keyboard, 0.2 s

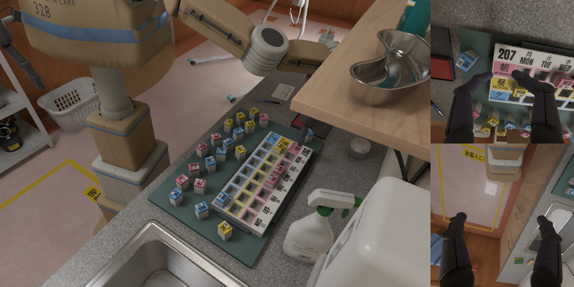R -492 366 600, 0 100 0, 94 0 -35, 126, tips 0 -74 146, 0 74 147. L 303 645 685, 1 100 0, -39 0 -92, 33, tips 0 25 146, 0 -25 147. Base. Camera 1640, 1 70 71, 100 -1 0

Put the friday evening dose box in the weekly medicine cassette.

L> d22 f1 w25 e17 x1
